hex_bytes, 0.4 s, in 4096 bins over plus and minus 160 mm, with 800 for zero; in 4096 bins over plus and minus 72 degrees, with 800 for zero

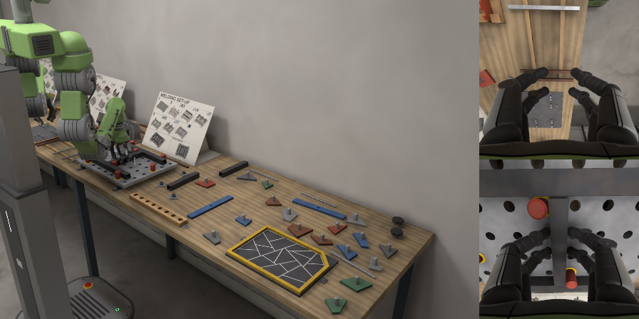R -551 815 1814, 0 100 1, -75 0 66, 24, tips 19 -20 146, 18 20 146, -18 20 146, -18 -20 146. L -1005 718 2084, 0 100 0, -68 0 -74, 34, tips 19 25 146, 18 -25 147, -18 -25 147, -18 25 147. Base. Camera 873, 0 41 91, 100 0 0

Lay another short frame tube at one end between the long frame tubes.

800800800800800800B6D8007C280180084880180084B80E8007CE80D800800800800800800BA4800800800800800800800800800800800800800800800
